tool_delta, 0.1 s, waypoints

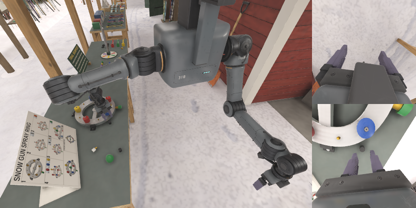R -361 756 683, 7 100 3, 80 -7 60, 36. L 509 784 253, 0 100 0, -96 0 -28, 94. Base. Camera 832, -2 69 73, 100 3 0

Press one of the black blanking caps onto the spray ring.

R500499509507503486500 L500500500 B500500500
